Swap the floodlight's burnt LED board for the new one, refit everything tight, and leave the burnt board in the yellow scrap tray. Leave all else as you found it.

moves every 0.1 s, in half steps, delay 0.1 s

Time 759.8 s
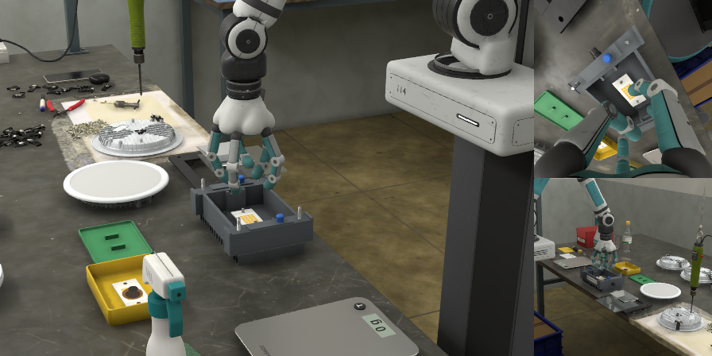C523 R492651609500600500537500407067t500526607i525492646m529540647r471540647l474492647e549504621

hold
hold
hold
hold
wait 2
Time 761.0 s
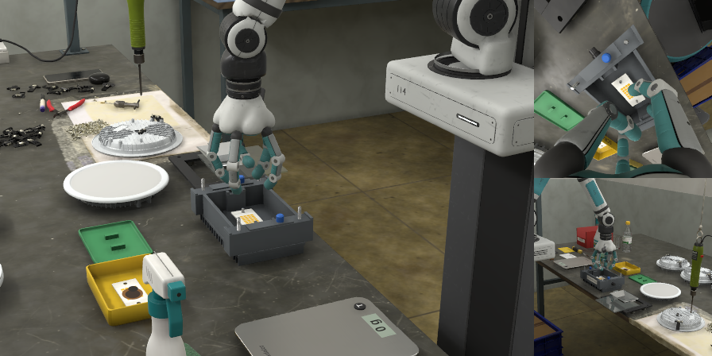C523 R492651609500600500537500407067t500526607i525492646m529540647r471540647l474492647e549504621

R499480531498558500500t500459525i588471483m496495498r504495499l413472482
R496482544500574500500t500459523m494492494r505492495
R494488551500580500500t500472512m493491490r507491491
R493494549500576500500m493491488r507491488
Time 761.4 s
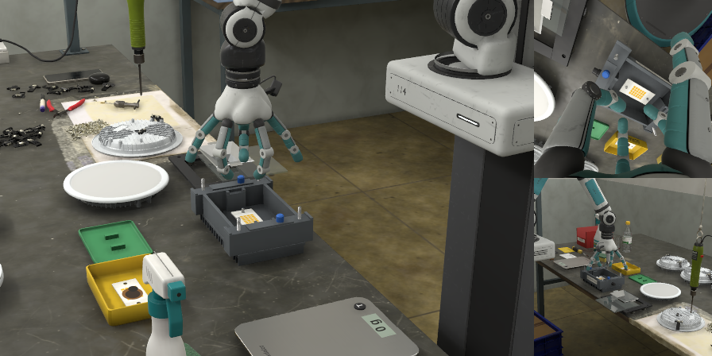C523 R491648616500600500494500400047t500488631i604466637m524533643r476533644l397467637e551503624

R496496544500566498500m494492491r506492490
R498498533500552498500m494492496r506492495
R498498525502538500500t500495499m494491498r506492498
R499498515502520501500t500495500m494491500r506491500
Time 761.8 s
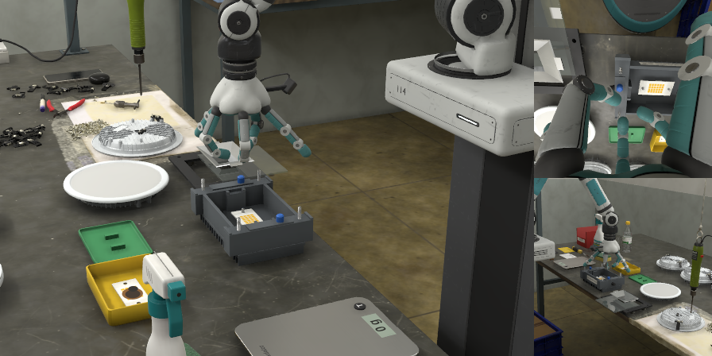C523 R490647624500600499453499412036t500482633i612463630m517524633r483524633l388464629e551503628

R499498506500506500500t500499500m497495499r503496499
Rt500503501m497496500r503496500
R502500500500500500500t500502499m499499499r501499499
Rt500507495i496501503m496495496r504494496l501500502
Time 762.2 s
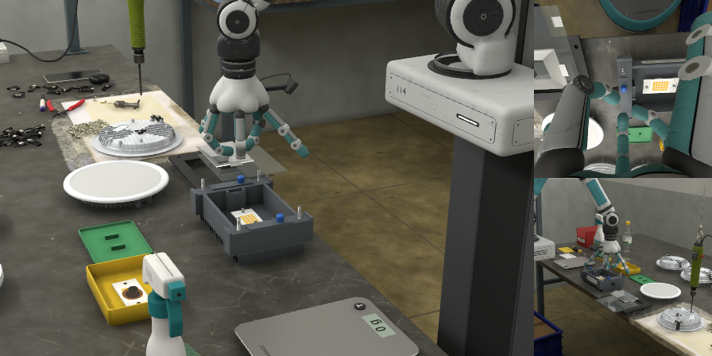C523 R490647626501600500444500417024t500481633i612463629m512516633r488517633l388464629e550503628

Rt500501500i501500500m499499500r501498500l499500500
Rt500503498i499500501m498497498r502497498l502500502
R500498502t500498503i503499498m501501502r499501502l500499500
Rm500501501l500500499
